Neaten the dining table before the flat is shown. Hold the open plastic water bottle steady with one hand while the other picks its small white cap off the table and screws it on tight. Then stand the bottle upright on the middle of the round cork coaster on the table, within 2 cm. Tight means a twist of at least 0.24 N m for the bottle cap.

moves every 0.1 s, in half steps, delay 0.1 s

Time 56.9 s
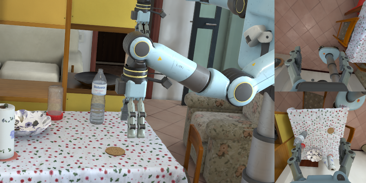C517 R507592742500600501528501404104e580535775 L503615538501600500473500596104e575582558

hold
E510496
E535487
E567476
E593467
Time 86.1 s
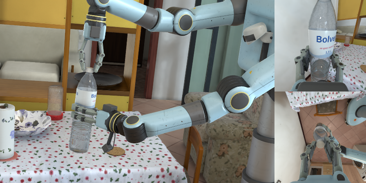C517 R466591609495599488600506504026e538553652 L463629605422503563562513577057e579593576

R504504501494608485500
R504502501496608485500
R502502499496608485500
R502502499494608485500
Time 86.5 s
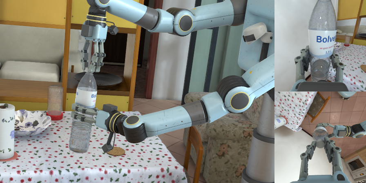C517 R466591609495599488574495433026e538554652 L463629605422503563562513577057e579593576

R504502501494608485500
R504502501494608485500
R504502499496608485500
R502502499496608485500
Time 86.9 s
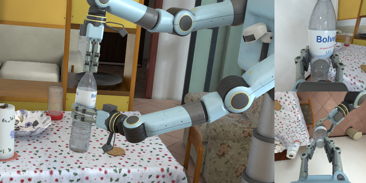C517 R466591609495599487505488401026e538553652 L463629605422503563562513577057e579593576

R502502499494608487500
R502504501494608487500
R504504501494606487500
R502502499496592486500
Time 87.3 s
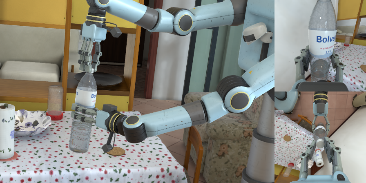C517 R466592609495599487433488427026e538553652 L463629605422503563562513577057e579593576

R502502499497570490500
R502502499498546494500
R504504499499530496500
R502502499499520498500
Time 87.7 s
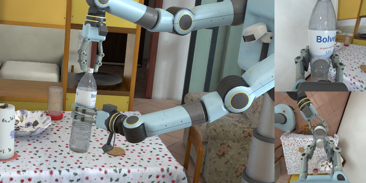C517 R466592609496599487407491464026e538553652 L463629605422504563563513577057e579593576

R502502501499516498500
R502502501499512498500
hold
R502502499500504500500
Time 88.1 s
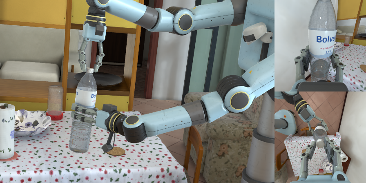C517 R466592609496599487404493474026e538553652 L463629605422504563563513577057e579592576

R504502499500504500500
R504502499500504500500
R502504501500504500500
R502502501500506500500
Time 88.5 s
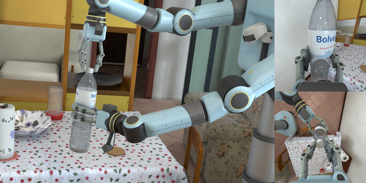C517 R466592609495599487403493476026e538553652 L463629605422503563563513577057e579592576

R502502501499508498500
R502502499499510498500
R502504499499512498500
R502498499500500500500 L502498499500500500500
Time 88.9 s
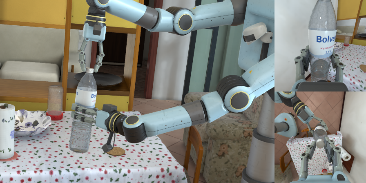C517 R466592609496599487402493482026e538553653 L463629605423504563563513576057e579592576

hold
L500498500
hold
hold
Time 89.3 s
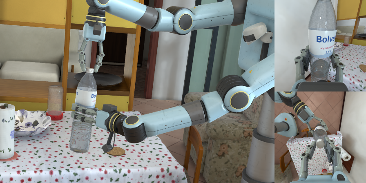C517 R466592609496599487402493480026e538552652 L463629605423504563563513576057e579592576

R502498501500504500500
R502498501500508500500
R502498501500510500500
R502498499500510500500
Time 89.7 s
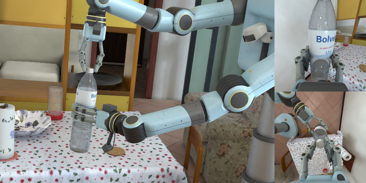C517 R466592609496599487402494483026e538553652 L463629605423504564564512576057e579592575

hold
hold
hold
R501500502500504500527
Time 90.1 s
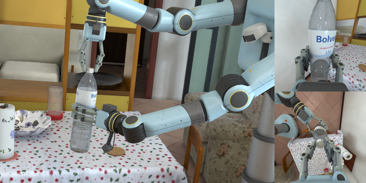C517 R466592609496599488401494485026e538553652 L463629605424504565564512575057e578591575

hold
hold
hold
hold
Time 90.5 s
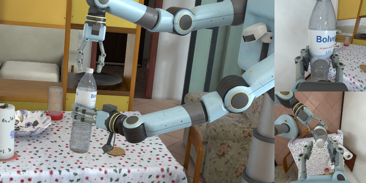C517 R466592609495599488401494486053e538553652 L463629605422504563563513577057e579592576

R502498499
hold
hold
hold
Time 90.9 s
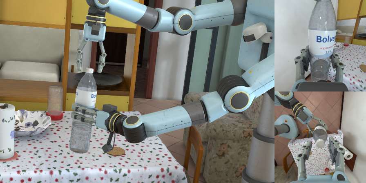C517 R466592609495599488401494486053e538553652 L463629605422504563563513577057e579592576

R502498499498500499500 L502496499
R503496497493500498500 L503496497502500499500
R504494493489498497500 L506494492504500499500
R505494486484498496500 L510492489506500498500
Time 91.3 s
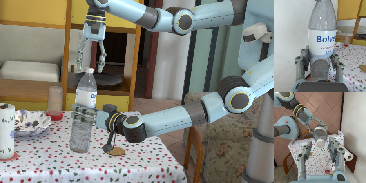C517 R466591609497599485401494486053e537553653 L463629605423504563563512577057e579593576

R504492482478498494500 L511490487508500498500
R505490480475498492500 L511490487508500498500
R505488480473498493500 L510490485507500496500
R505488478473498493500 L510488485509500496500
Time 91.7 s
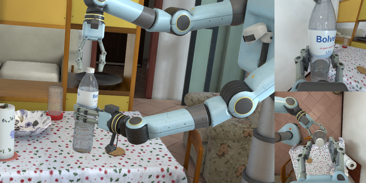C517 R467590605502595469401497485053e536554655 L465628602423502563563506577057e582596575

R505490478473498493500 L511488487508500498500
R503490481475500492500 L510490489506500498500
R503492487480500493500 L506492492504500499500
R504492491484500496500 L505494497504500499500
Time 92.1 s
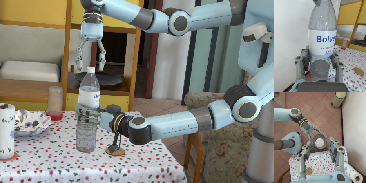C517 R467588600507588453401500485053e535555658 L467626599423501563563501577057e585599574

R502494493489500499500
hold
hold
hold
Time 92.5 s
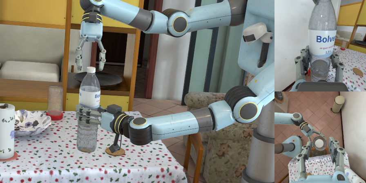C517 R467587599508585447401500484053e535556660 L468626599423500563563499577057e586600574

R504500499
R505500497
R507500494
R505500495
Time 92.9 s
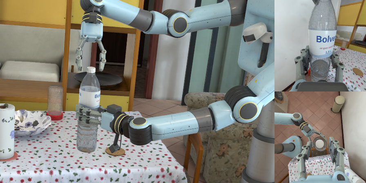C517 R468588599508585447401500484053e535556659 L467626599423500563563499577057e586599574

R503500497
hold
hold
R502498499500498500460
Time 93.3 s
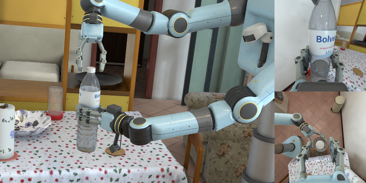C517 R468588598508585447401500484053e535556659 L467626599423500563563499577057e586599574

R502498499500498500460
R502498501500500500460
R502498501500500500460
R502500501500500500467
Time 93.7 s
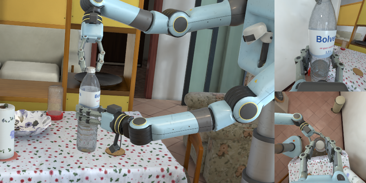C517 R468588598509585447401500484028e535556659 L467626599423500563563499577057e586599574

L502496499
hold
R502498499 L502496499501500502500
hold
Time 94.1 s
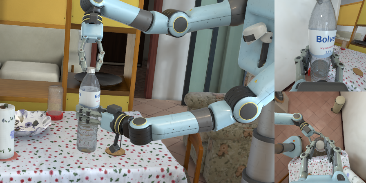C517 R468588598509585447401500484027e535556659 L467626599423501563563499577057e586600574

hold
hold
hold
hold
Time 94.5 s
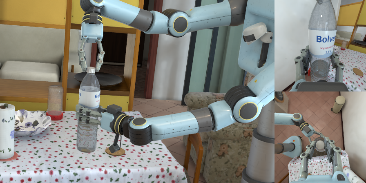C517 R468588598509585447401500484027e535556659 L467626599423500563563499577057e586599574

hold
R502496501
R502494501
hold
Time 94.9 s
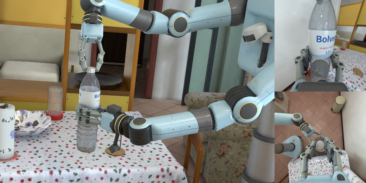C517 R468588598509585447401500484027e535556659 L467626599423500563563499577057e586599574

R502494501
hold
hold
L502496499
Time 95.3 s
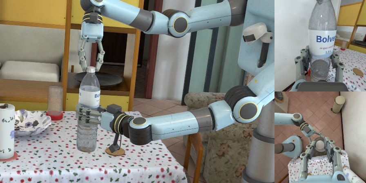C517 R468588598508585447401500484027e535556659 L467626599423500563563499577057e586599574

hold
hold
hold
R502496501 L502500501500500500540
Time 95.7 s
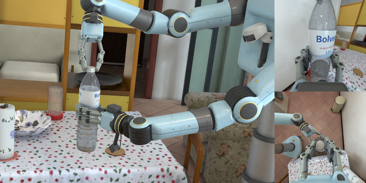C517 R468588598508585447401500484027e535556659 L467625599423500563563499577057e586599574

L502500501500500500540
L502498501500500500540
L502498499501500502536
hold
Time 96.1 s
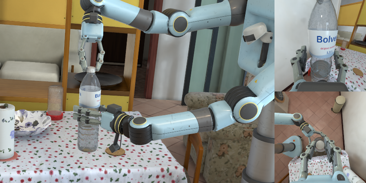C517 R468588598509585448401500484027e535556659 L467625599422500563563499578087e586600574

L502498499500500500500
hold
hold
L501498502
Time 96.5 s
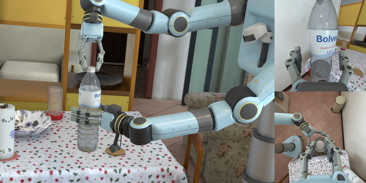C517 R468588598509585448401500484027e535556659 L467626599422500563563499578104e586600574

L502500501
L504500499
L511500493
L517498485
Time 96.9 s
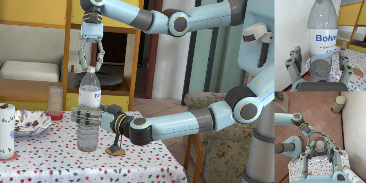C517 R468588598509585448401500484027e535556659 L468626598422500563563499578104e586600574

L527500476
L535500468
R500498508 L542500464
R499502519 L547498465
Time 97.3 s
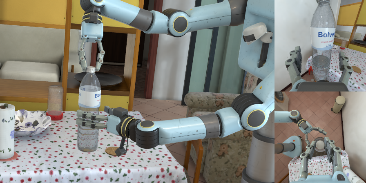C517 R468588598509585448401500484027e535556659 L473626593422501563563500578104e592604573

R495508535 L546498469
R492512548 L541498475
R490516563 L528498482
R491522575 L518498489
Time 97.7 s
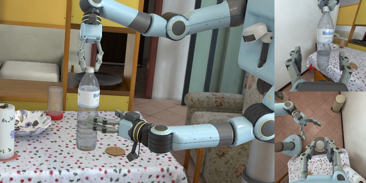C517 R466590606509585447401500484027e534559662 L482626586422501563563499578104e601611570

R489524584 L511498493
R490526587
R495528590
R497528592 L501498502
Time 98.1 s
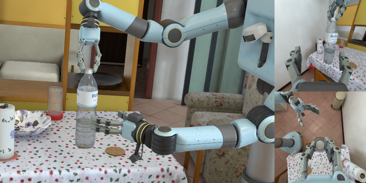C517 R464596623509585447401500484027e534568672 L484626585422500563563499578104e604612569

R501528591
R503528590
R509528589
R513528588
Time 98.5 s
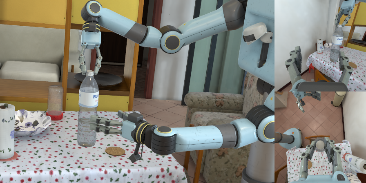C517 R464603642509585447401500484027e535576684 L484626585423500563563499577104e604612569

R517528589
R523530587499502498500
R527530586
R533530584
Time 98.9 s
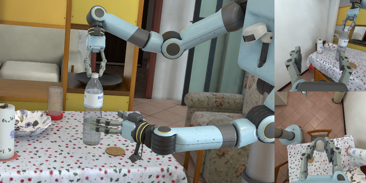C517 R468610661508584447401500485027e539583697 L484626585423500563563499577104e604612569

R537528583
R540528580
R544528579
R548528578
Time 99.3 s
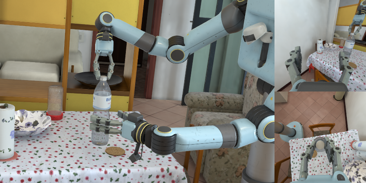C517 R475616678508585447401500485027e546590712 L484626585423500563563499577104e604612569

R550528578500500500500
R551526574
R550526565
R546526558
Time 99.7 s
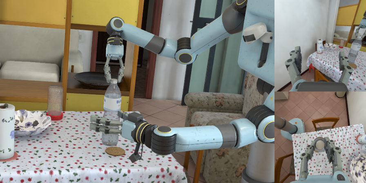C517 R486623694508585447401499485027e557594729 L484626585423500563563499577104e604612569

R537526546
R528524536
R521522523
R512518513
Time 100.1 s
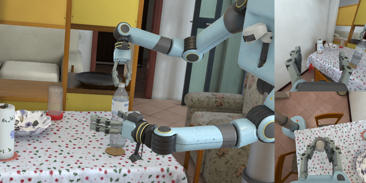C517 R493629703508585447401500485027e566594740 L484626585423500563563500577104e604612569

R506512507
R502508501
hold
hold
